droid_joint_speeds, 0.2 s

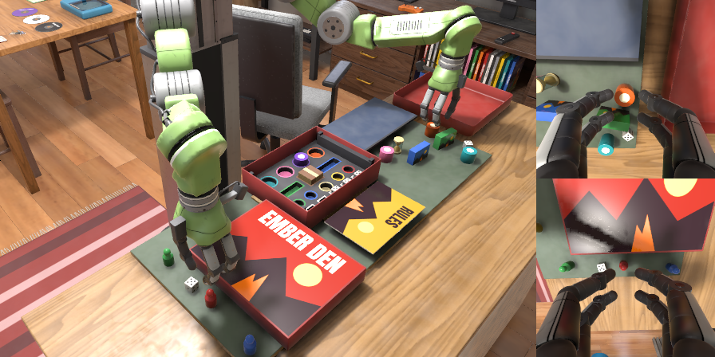R joints 31 36 -4 80 122 147 90, 523 -438 928, 0 0 -100, 100 -1 0, 26, tips 18 -21 146, 18 21 147, -18 21 147, -18 -21 147. L joints 19 2 44 59 131 131 22, 513 371 876, 0 0 -100, 1 100 0, 34, tips 19 25 147, 18 -25 147, -18 -25 147, -18 26 146. Torso joints 763. Base. Camera 969 -731 1546, -55 54 -63, 70 71 0

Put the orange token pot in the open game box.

[0.00, 0.00, 0.00, 0.00, 0.00, 0.00, 0.00, 0.79, 0.000, 0.000, 0.000, 0.000, 0.000, 0.000, 0.000, 0.000, 0.000, 0.000, 0.000, 0.000, 0.00, -0.02, 0.02, 0.01, -0.01, 0.02, -0.01, 0.72, 0.000, 0.000, 0.000, 0.000, 0.000, 0.000, 0.000, 0.000, 0.000, 0.000, 0.000, 0.000, 0.000, 0.000, 0.000, 0.00]
